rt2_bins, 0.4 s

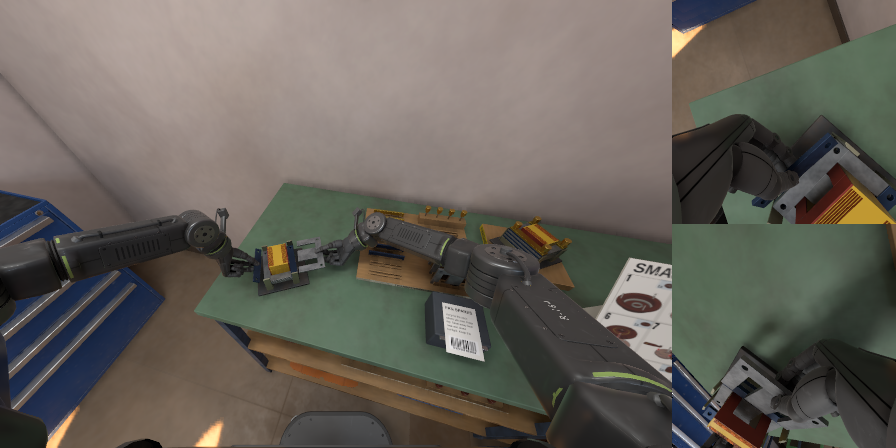R 548 56 911, -14 99 -1, 2 -1 -100, 1, tips 11 33 104, 19 46 105, 4 46 105, -9 36 47, -18 35 43. L 500 237 916, 15 -75 -64, 8 -64 76, 1, tips 12 -32 104, 19 -46 105, 5 -45 105, -9 -36 47, -18 -35 43. Base. Head 0 46. Camera 136 1 1463, 69 0 -72, 0 -100 0

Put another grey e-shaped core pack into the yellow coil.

0 126 132 128 130 128 128 255 128 128 128 128 128 128 128 128 128 128 128 128 128 128 128 130 124 127 128 128 128 255 128 128 128 128 128 128 128 128 128 128 128 128 128 128 128 128 128 128 128 128
